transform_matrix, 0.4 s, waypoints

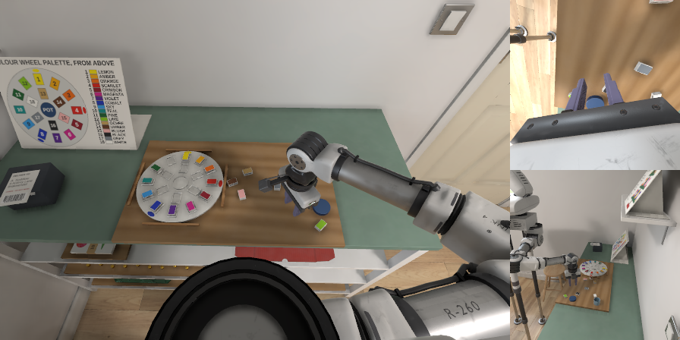R 550 -150 76, 1 1 -100, 94 35 1, 33. Base. Head -7 53. Camera 244 -9 665, 60 -7 -80, -12 -99 0
matrix: -0.349 0.937 0.009 0.550 0.937 0.349 0.005 -0.150 0.002 0.010 -1.000 0.076; gripper: 0.033
base: 0.000 0.000 0.000
head: -0.121 0.926

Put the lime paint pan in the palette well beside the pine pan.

matrix: -0.554 0.833 0.008 0.511 0.833 0.553 0.007 -0.221 0.001 0.011 -1.000 0.062
